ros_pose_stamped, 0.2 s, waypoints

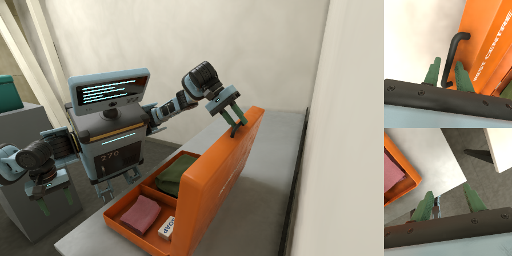R 394 -309 205, 0 0 -100, 1 -100 0, 59. L 735 246 437, 61 22 -76, -72 -25 -65, 29. Base. Camera 1099 -240 678, -73 56 -39, 63 77 -7
right_pose: {position: {x: 0.3939, y: -0.3092, z: 0.2048}, orientation: {x: -1.000, y: -0.006, z: 0.001, w: 0.002}}
right_gripper: {position: 0.0588}
left_pose: {position: {x: 0.7346, y: 0.2458, z: 0.4366}, orientation: {x: -0.765, y: 0.545, z: -0.197, w: 0.282}}
left_gripper: {position: 0.0292}
base: {forward: 0.0000, left: 0.0000, turn_left: 0.000}

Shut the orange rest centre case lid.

right_pose: {position: {x: 0.3942, y: -0.3091, z: 0.2046}, orientation: {x: -1.000, y: -0.006, z: 0.002, w: 0.001}}
left_pose: {position: {x: 0.7356, y: 0.2458, z: 0.4356}, orientation: {x: -0.765, y: 0.545, z: -0.196, w: 0.282}}
left_gripper: {position: 0.0242}
base: {forward: 0.0000, left: 0.0002, turn_left: 0.000}
